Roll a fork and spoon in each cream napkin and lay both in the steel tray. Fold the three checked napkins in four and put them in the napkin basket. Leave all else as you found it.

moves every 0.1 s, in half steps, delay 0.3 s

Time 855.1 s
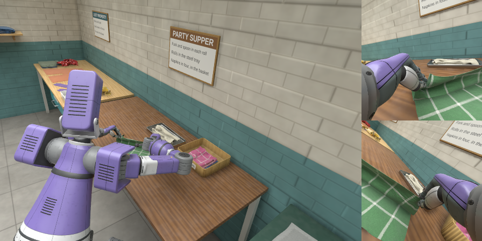C527 R477718567512588547512452587000t513541624i522551626m504549625r487547621e522677470 L410722594564573524477548415000t514462625i522453624m503453626r488453621e314697515

R496528486 L497514487507498504500
R498520490503500500500 L499510492
R498510496 L500506497502498501500
hold
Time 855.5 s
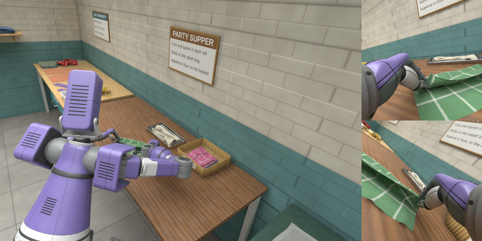C527 R476726562513585550511448585000t513541624i522551626m504549625r487547621e522681467 L409726590561574529477552417000t514462625i522453625m503452626r488453621e314702511

L500500500
hold
hold
hold
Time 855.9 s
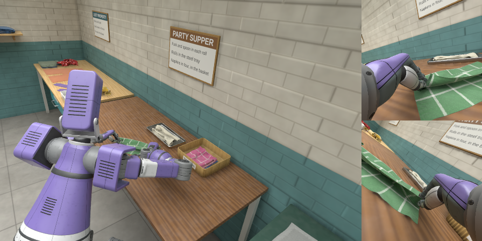C527 R476728562513585551512447584000t513541624i522551626m504549625r487547621e522682467 L409727589560574531478553418000t514462625i522453625m503452626r488453621e314703510

hold
R500490503 L500496503498502499500
R502480507497500500500 L501490506497502497500
R503468513494500501500 L500484510495502496500
R503462515494500501500 L500480513493502496500
R504454521493500502500e502468517 L502476517491504495500
R505454525493500502500 L503474518491504495500
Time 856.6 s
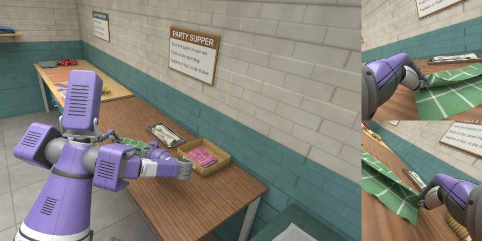C527 R476725562513586550512449585000t513541624i522551626m504549625r487547621e522680468 L409725590561573529478552417000t514462625i522453625m503452626r488453621e314701512

R507454526492500501500 L502474520491504495500
R507456529490500502500 L504474521490504497500
R507456532490500502500 L504474524490504497500
R511458534490500502500 L505472525487502497500
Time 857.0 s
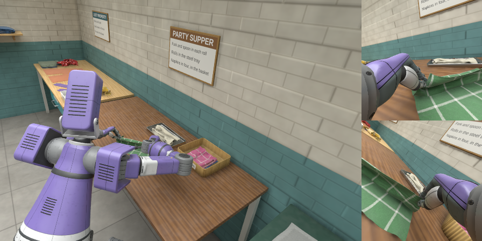C527 R477716567512588546512453587000t513541624i522551626m504549625r487547621e522674471 L410720593564573523477547415000t514462625i522453625m503452626r488453621e313694517

R511458537490500502500 L507472526487502497500
R511462537490500502500e488468527 L507474526488502498500
R510464542490500502500e486468530 L507474529490504497500
R511468543490500502500 L507474529490502497500
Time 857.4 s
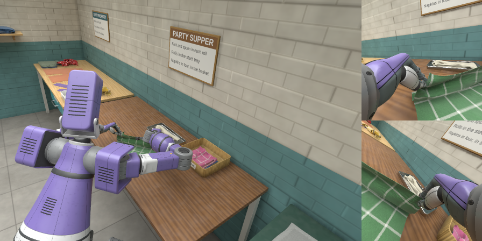C527 R479707573511591539513460591000t513541624i522551626m504549625r487547621e521668476 L411715598567573516477540412000t514462625i522453625m503452626r488453621e315685523

R511474543490500502500 L506478531488502498500e520454526
R513474544490500502500 L507480529488502498500e522460523
R513478547490500502500 L507480532490500500500e526470522
R513480547492500504500 L507484532490500500500
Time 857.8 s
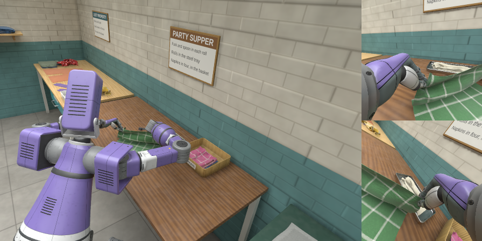C527 R481700582509594532514467593000t513541624i522551626m504549625r487547621e517663482 L412709604568572509476534409000t514462625i522453625m503452626r488453621e319675528

R512484546493500502500 L507486532490500500500
R511488540493500502500 L507488526490500500500
R506492531494500501500 L505492519
R505494522 L503494513497500500500
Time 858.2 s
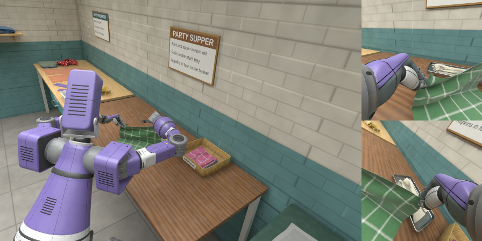C527 R483695591507596526514474595000t513542624i522551626m504549625r487547621e512659490 L414706610569572502475527407000t514462625i522453625m503452626r488453621e325672532

L502498507498500499500
hold
hold
hold
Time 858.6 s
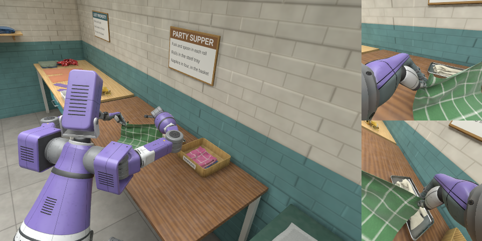C527 R485694597506597522514477596000t513542624i522551626m504549625r487547621e508658494 L415704614569572499475523406000t514462625i522453625m503452626r488453621e328672534

hold
R499502492 L498502493
R498504480502502501500 L497506487503500500500
R495508468503502500500 L495510481504500501500
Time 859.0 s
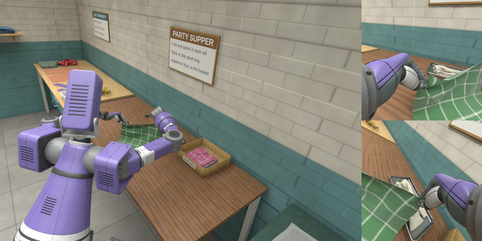C527 R485694597506597523514477596000t513542624i522551626m504549625r487547621e508658494 L415704614569572499475523406000t514462625i522453625m503452626r488453621e328672534

R492512460506500499500 L493514477506500499500
R490518456508500496500e529508464 L492514475508500499500
R488522451511500496500 L493520471512500502500e473492488
R487524453513500497500 L494518469513500500500
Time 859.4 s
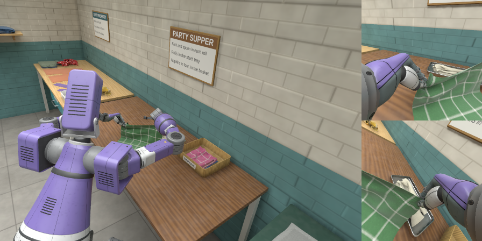C527 R484695592507597525515474595000t513542624i522551626m504549625r487547621e512660489 L414706610569572501475526407000t514462625i522453625m503452626r488453621e324672532

R490528453511500499500 L494518469513500500500
R490530456510500498500 L494522469512498502500
R489532457510500498500 L493522471513498503500
R488536461510500498500 L494522472512498504500
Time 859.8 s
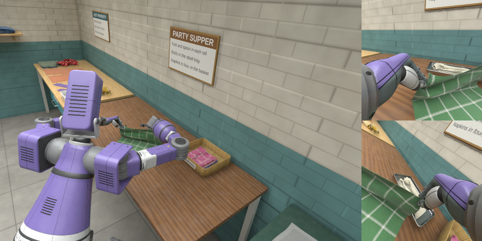C527 R481700582509594533514466593000t513542624i522551626m504549625r487547621e518663481 L413710604569572508475534409000t514462625i522453625m503452626r488453621e319673529

R489538463510500498500 L494524472512496504500
R491540464508500496500e509520476 L493524474512496504500
R492540465507500498500e508518478 L493524474512496504500
R492544465507500498500 L495524475512496504500
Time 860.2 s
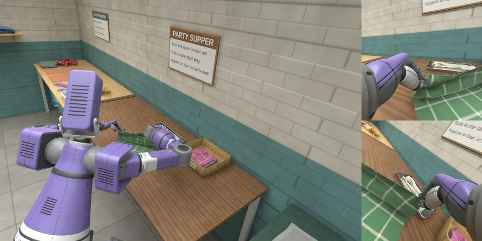C527 R479707574511591540514459590000t513541624i522551626m504549625r487547621e521669475 L411714599567573516476541412000t514462625i522453625m503452626r488453621e315684523

R493544468507500498500 L496526476509496505500
R493544471508500499500 L495526478509496505500
R492544472508500499500 L495528478511496506500
R492542478507500498500 L495526481509498505500
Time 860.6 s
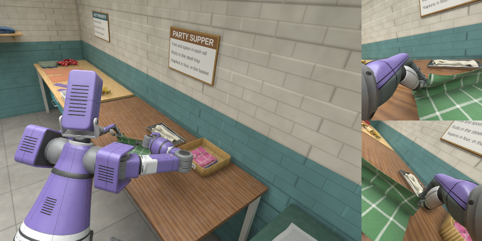C527 R477716567512588545513454588000t513541624i522551626m504549625r487547621e522674471 L410719594564573523477547415000t514462625i522453625m503452626r488453621e313693517

R494538485505500497500 L497522485507498504500
R496530489504500498500 L499516489506498502500
R499522492503500500500 L501512493
Re500500500 L500506497
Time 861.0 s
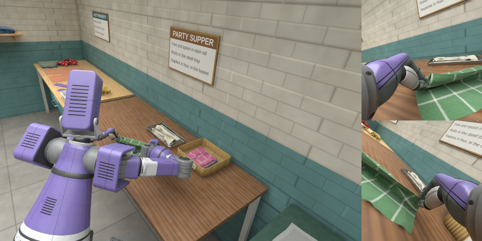C527 R476725562514586550512449585000t513541624i522551626m504549625r487547621e522680468 L409725590561574529477552417000t514462625i522453625m503452626r488453621e313700512

R500506500
hold
hold
hold
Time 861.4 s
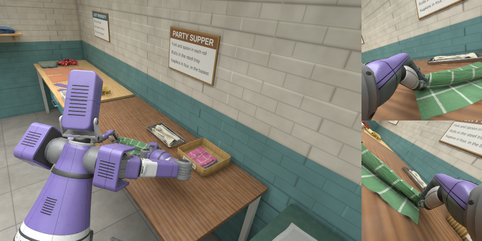C527 R476727561514585551512448584000t513541624i522551626m504549625r487547621e522681467 L409726589560574531478553418000t514462625i522453625m503452626r488453621e313702510

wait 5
R502490504 L501496506498500499500
R503480513497500500500 L502492510497500497500
R506468521494500501500 L505490517494502498500
R507462526493500502500 L505488522493504496500
R509458533493500502500 L506482528491504495500
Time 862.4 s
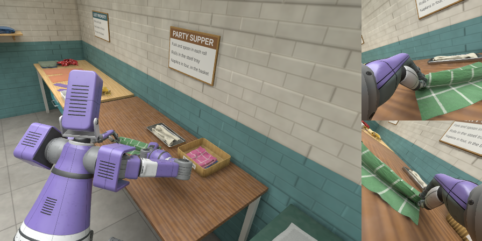C527 R476726562514585550512448585000t513541624i522551626m504549625r487547621e522680468 L409726590561574530478552418000t514462625i522453625m503452626r488453621e314701511

R509456536490498502500 L506478528489504494500
R511452537490498502500e497462523 L507474529488504496500
R509454536490500502500e495462525 L507474529488504496500
R510452539490500502500e493462528 L507470529488502496500t502488496i499507497
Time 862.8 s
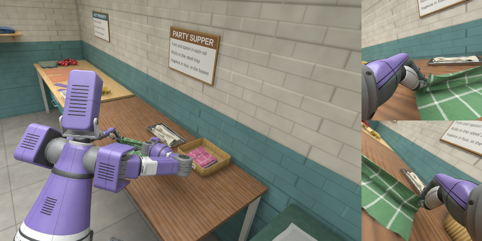C527 R477719568512588546513453587000t513541624i522551626m504549625r487547621e521675472 L410723594563573525477548415000t514462625i522453625m503452626r488453621e315694517

R511454537490500502500 L505470525488502498500t502489496i499506497
R511454537490500502500 L505466525488502498500
R511456540490500502500 L506464528487502497500t502487496i498506498e515430533
R511462543489500504500 L507470529487504497500t502488496
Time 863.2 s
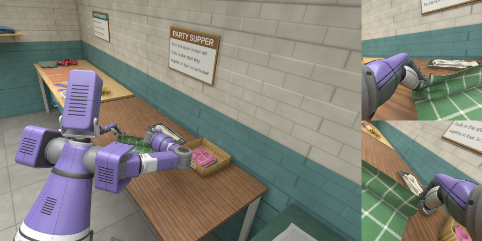C527 R479709575511591539513459590000t513541624i522551626m504549625r487547621e520668477 L412717600566573517477541412000t514462625i522453624m503452626r488453621e317685524

R513466547489500504500 L507470532488502498500t502487496
R514472550489500504500 L506476533488500498500t503489496e528450526
R514476550490500502500 L506480533487500500500e527480517
R512480549490500502500 L505482532487500500500e529498516
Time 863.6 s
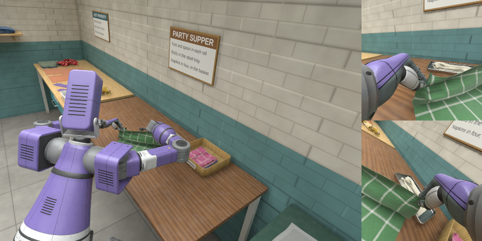C527 R482700584508594532514467593000t513542624i522551626m504549625r487547621e517662483 L413710605568573509476534409000t513462624i521452625m503453626r488453621e321670531

R510484544490500502500 L507486526488502498500t503489497e527506512
R509490533 L506492521493502499500
R507494523497500500500 L504496514496500499500
R504500511497500500500 L502498507497500500500
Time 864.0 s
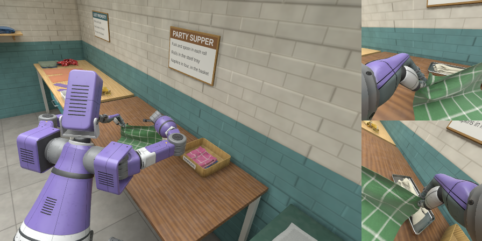C527 R484696594506597525514475596000t513542624i522551626m504549625r487547621e510658491 L414706612568573502476526407000t513462624i521452625m503453625r488453621e326668534

hold
hold
hold
R500500500 L500500500
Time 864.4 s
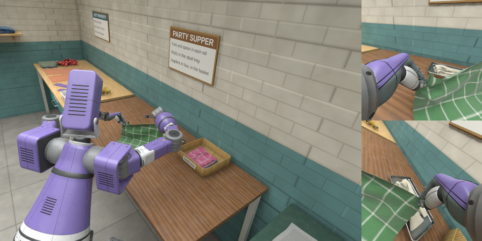C527 R485695598505597522515478596000t513542624i522551626m504549625r487547621e508658494 L415705614569573499475523406000t513461624i521452625m503452626r488453621e329669535

R498500496 L500500497
R496502486503502500500 L498502490501500498500
R495506475504502498500 L495506483504500498500
R492510465505500497500 L493510477505500497500
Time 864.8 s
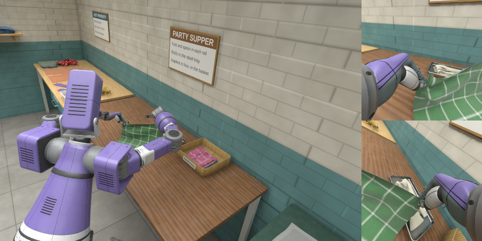C527 R485695598505597522515478596000t513542624i522551626m504549625r487547621e508658494 L415705614569573500475523406000t513461624i521452625m503452626r488453621e329669535

R489514460507500498500 L494514472507500498500
R489518457508500499500 L492520472507500498500
R490524458510500498500e524512468 L494524472508500499500e479504491
R492532460508500496500 L494532472509500502500e479524485
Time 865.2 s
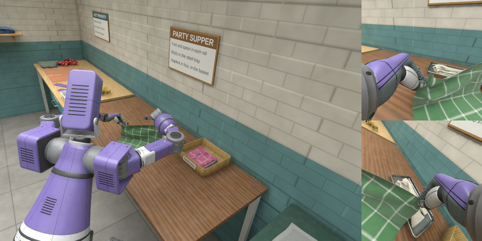C527 R484696592507597525515474595000t513542624i522551626m504549625r487547621e513659489 L414707611570572502476526407000t513461624i521452625m503452626r488453621e324668533

R490538461510500498500 L496534473512500502500e481544482
R491540464510500498500 L496532476512498502500e482560475
R491542464510500498500 L495534475513498503500e484566472
R491540464510500498500 L493530477512498504500
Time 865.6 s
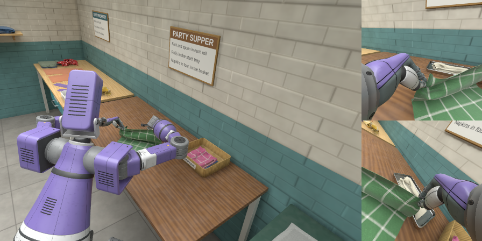C527 R482702584509595531514468593000t513542624i522551626m504549625r487547621e517663482 L413712605570572506476532408000t513462624i521452625m503452626r488453621e320673530

R489538463510500498500 L493526477512498504500
R489538463510500498500 L495524475512496504500
R491538464508500496500 L493522474512496504500
R491538464507500498500 L495518475512496504500
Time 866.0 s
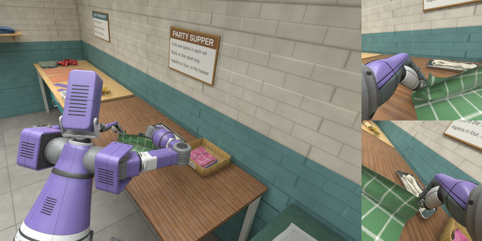C527 R480710576511592539514460591000t513541624i522551626m504549625r487547621e520669477 L412718601568572514476539411000t513462624i521452625m503452626r488453621e317685524

R491538464508500499500 L495516475512496504500
R489538463510500498500 L496514471512496504500
R489536466508500496500e504518483 L494512472509496505500
R491534470507500498500 L496512473509496505500
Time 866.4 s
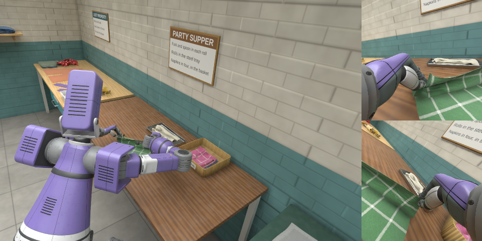C527 R478718569512589544513454588000t513541624i522551626m504549625r487547621e522675471 L410723595565573522477546414000t513462624i521452625m503452626r488453621e315695517

R495530478506500499500 L496512479507498504500
R497524485506500499500 L497510485506498502500
R498514490 L496506492504498501500
R498506496
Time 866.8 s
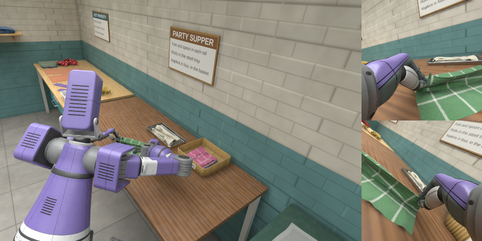C527 R476725562514586550512449585000t513541624i522551626m504549625r487547621e522679468 L409725590562573529478551417000t513462624i521452625m503452626r488453621e314701511

hold
hold
hold
hold
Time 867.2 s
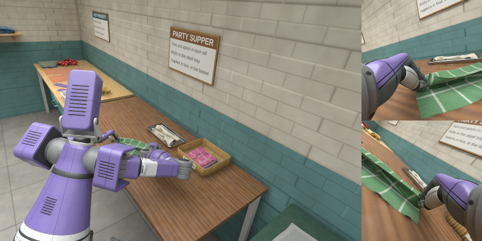C527 R475727561514585551512447584000t513541624i522551626m504549625r487547621e522681467 L409726589561573531479553418000t513462624i521452625m503452626r488453621e314703509

R500500500
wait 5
R498500496 L499502494502500501500
R498502493 L498502490
R498504490 L497502487
R498504490 L498502490499500502500
hold
R500500497 L498500499
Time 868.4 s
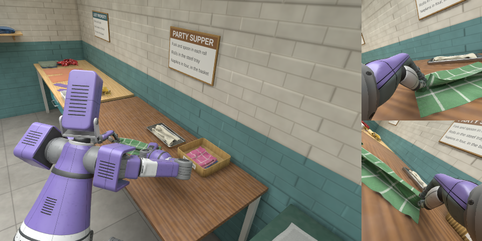C527 R475728560514585551512447584000t513541624i522551626m504549625r487547621e522681467 L408727587560573532478553418000t513462624i521452625m503452626r488453621e313704508

hold
hold
hold
Rt504520492i498485494m501495497r500501500 Lt503491497i500505498m501502499r499499500
R501500498t503509496i499496498m500503499r500508501 Lt502497498i500498500m501495499r499493501
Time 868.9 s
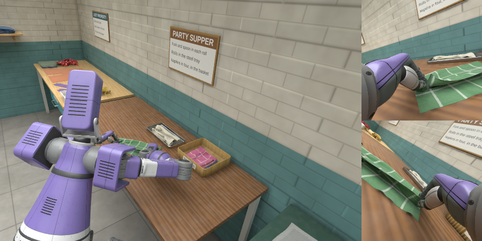C527 R475728559514585551512447584000t513541624i522551626m504549625r487547621e522681466 L408727586560574531478553418000t513462624i521452625m503452626r488453621e313703508

Rt501494499i497509500m500512500r499517502 Lt502506499i500488501m500488500r500485501
Rt501488500i496514500m500514500r500512500 L498500499t502509500i500485501m500488500r500488500
R501500498t502487501i499515499m500513501r501508499 Lt501510501i500485500m500488500r501492499
Ri499509500m500506501r501504499 Lt500505501i500493500m500494500r500494500
R501500498500498500500t500498500i500503500m500501500 Lm500497500r500496500
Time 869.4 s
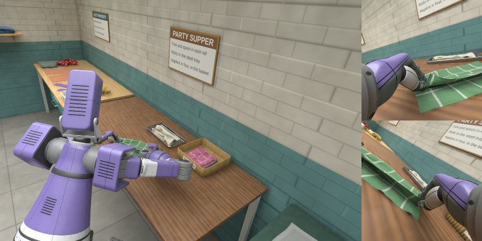C527 R475728558514585551512447584001t514539623i522554626m504557625r487559623e522681466 L408727586560574531478553418004t515464623i521445626m504444625r487443622e312703508

Ri500499500 L498500499i500501500
hold
R498498499
hold
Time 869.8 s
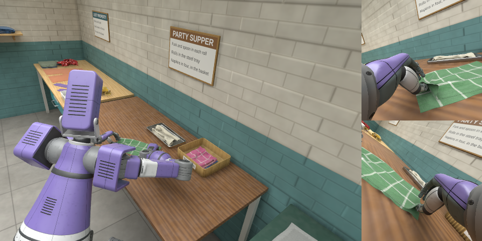C527 R475728558514585551512447584021t515529624i521565625m504565625r488564622e522681465 L408727586560574531478553418021t515471625i521435626m504436625r487435622e312703508

hold
hold
R502500494 L491498498
R506500487497500500500 L483498496
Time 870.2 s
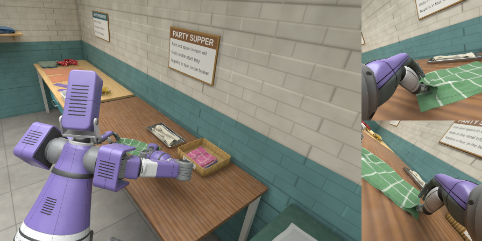C527 R475728558513585551511447584020t515529624i521564625m504565625r488564622e522681465 L408727586560574531478553418020t515471625i521436626m504436625r487435621e312703507

R508498481494500501500 L474496494499500502500
R511494478494500501500 L468494495496500505500
R513490477493500502500 L465488492494498508500
R512486479489502504500 L465482492493498512500
R511474480485502503500 L467474493489498517500
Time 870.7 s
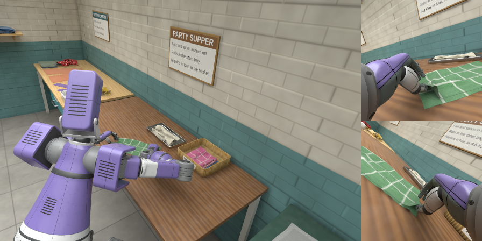C527 R476727555513586549512449585020t515529624i521564625m504565625r488564622e524679462 L403726585559574531478552418020t515471625i521436626m504436625r487435621e308700506

R510466485483500505500 L471470494488496521500
R506464492483500505500 L483468496488496524500
R503466503481500505500 L496468499488498524500e503456531
R501466514481500505500e501464521 L503468503487500525500
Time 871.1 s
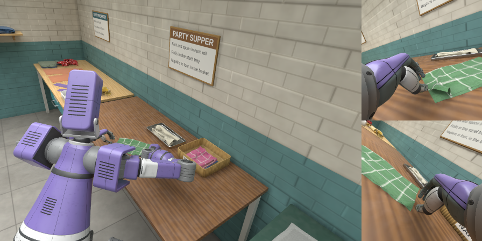C527 R479723550512590542513457589020t515529624i521564625m504564625r488564622e526674459 L396722584551582527474544414020t515471625i521436626m504436625r487435621e302689508

R501468521481500505500e497470526 L506470505487500525500
R501468527482500503500e493474531 L509470505488500524500
R499468533483500505500e491474536 L511468509488500524500
R498472537483500505500e488476540 L512474510489500522500
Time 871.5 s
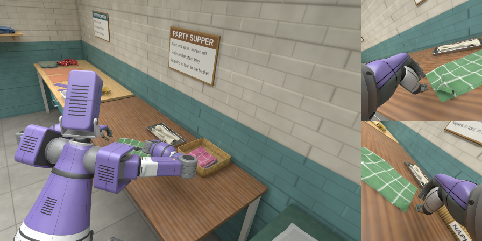C527 R479717551508595530515469594020t515529624i521564625m504564625r488564622e526668462 L394716583535591520469532410020t515471625i521436626m504436625r487435621e305682515

R497476539486500504500 L515476510492500519500
R496480533490500502500 L514480509494500513500
R497488523493500502500 L511488506495500509500
R500494513 L506492505498500506500
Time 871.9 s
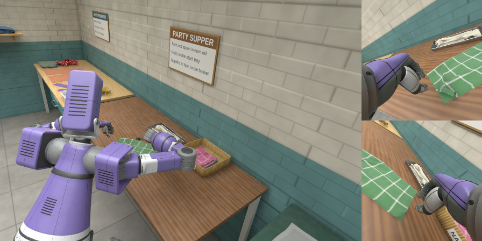C527 R479710557505598517515482597020t515529624i521564625m504564625r488564622e524663470 L396710585520597513465519408020t515471625i521436626m504436625r487435621e312678523

hold
R500500500500500500500
hold
R500500500
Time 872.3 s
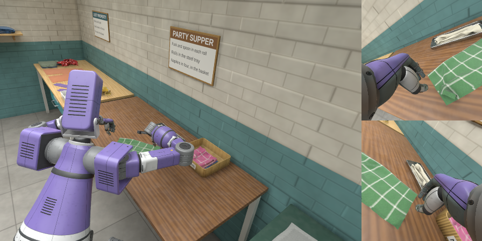C527 R479708562504599513515486598020t515529624i521564625m504564625r488564622e523662473 L398708586513599510464514408020t515471625i521436626m504436625r487435621e315677525

L501502498
L509506495499498502500
L518512491498498506500
L527518486498496509500
L534524481498496512500
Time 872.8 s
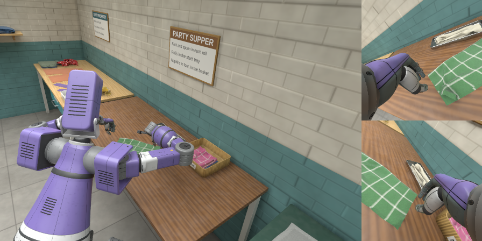C527 R479708562504599513515487598020t515529624i521564625m504564625r488564622e522662473 L398708586513599510464514408020t515471625i521436626m504436625r487435621e316678526

L538528479497496513500
L539532478496496515500
L539534478496496515500
L537538476497496513500
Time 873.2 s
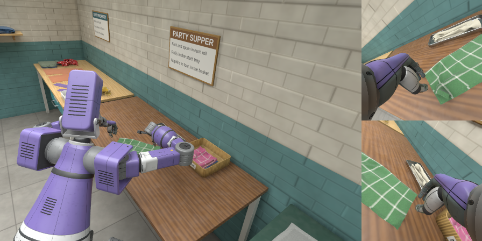C527 R479708562504599513515487598020t515529624i521564625m504564625r488564622e522662473 L404712582506599509465510407020t515471625i521436626m504436625r487435621e323680529

L535542477498498512500
L532544477497500510500
L525542482498500509500
L513536490498500506500e519508502
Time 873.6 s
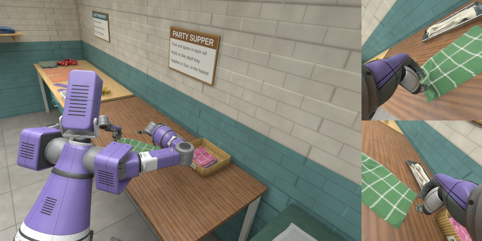C527 R479708562504599513515487598020t515529624i521564625m504564625r488564622e522662473 L411720577496600506468504405020t515471625i521436626m504436625r487435621e333684533

L501530496
L496520499
L494512501
hold
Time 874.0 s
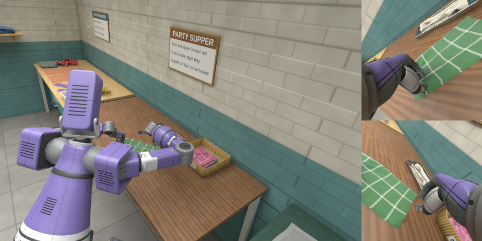C527 R479708562504599513515486598020t515529624i521564625m504564625r488564622e522662473 L415728574491599504467501405020t515471625i521436626m504436625r487435621e337686533

hold
hold
hold
L492500501
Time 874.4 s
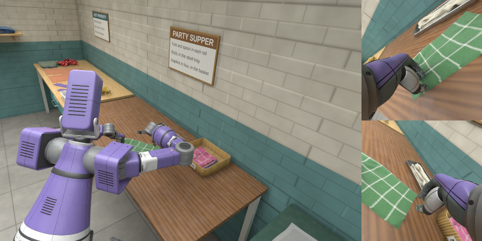C527 R479708562504599513515487598020t515529624i521564625m504564625r488564622e522662473 L414730574491599504467501406020t515471625i521436626m504436625r487435621e336687533

L482500503
L476500504502498501500
L476500504
L479500504
L478500505
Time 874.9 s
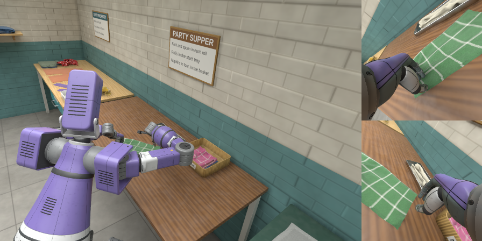C527 R479708562504599513515486598020t515529624i521564625m504564625r488564622e522662473 L411730575491599504468501405020t515471625i521436626m504436625r487435621e334687532

L478500505
L476500504
L477500502
L477500502
